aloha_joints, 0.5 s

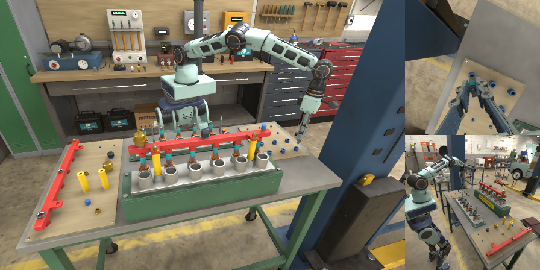R joints -12 65 26 48 -26 72 8, 656 258 91, 1 -1 -100, 41 -91 1, 15. Torso joints 420. Base. Camera 1110 -516 567, -73 43 -54, 49 87 3
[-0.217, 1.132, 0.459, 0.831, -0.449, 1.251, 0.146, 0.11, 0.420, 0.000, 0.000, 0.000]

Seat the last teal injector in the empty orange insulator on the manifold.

[-0.027, 0.833, 0.479, 1.393, -0.418, 1.013, 0.368, 0.00, 0.420, 0.000, 0.000, 0.000]
